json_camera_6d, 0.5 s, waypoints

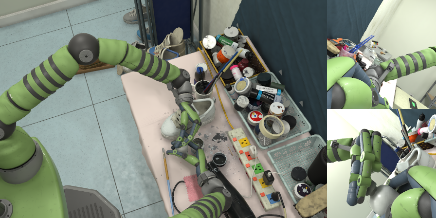R 31 151 1346, -88 -25 41, 43 -78 45, 15, tips 13 31 148, 24 65 143, 6 56 142. L 51 123 1294, -41 91 -9, -81 -32 49, 0, tips 23 -42 146, 15 -46 143, 7 -34 68. Camera 2106, -7 -53 -85
{"right": {"position": [0.031, 0.151, 1.346], "rotation": [-0.212, -0.575, -0.790, 0.434, -0.780, 0.452], "gripper": 0.015, "thumb": [0.013, 0.031, 0.148], "index": [0.024, 0.065, 0.143], "middle": [0.006, 0.056, 0.142]}, "left": {"position": [0.051, 0.123, 1.294], "rotation": [-0.419, -0.268, -0.868, -0.812, -0.316, 0.490], "gripper": 0.000, "thumb": [0.023, -0.042, 0.146], "index": [0.015, -0.046, 0.143], "middle": [0.007, -0.034, 0.068]}}

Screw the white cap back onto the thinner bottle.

{"right": {"position": [0.032, 0.157, 1.342], "rotation": [-0.225, -0.549, -0.805, 0.305, -0.824, 0.477], "gripper": 0.000, "thumb": [0.015, 0.060, 0.143], "index": [0.021, 0.041, 0.136], "middle": [0.006, 0.050, 0.140]}, "left": {"position": [0.052, 0.120, 1.298], "rotation": [-0.446, -0.302, -0.843, -0.734, -0.416, 0.537], "gripper": 0.000, "thumb": [0.018, -0.073, 0.138], "index": [0.020, -0.017, 0.126], "middle": [0.007, -0.036, 0.066]}}
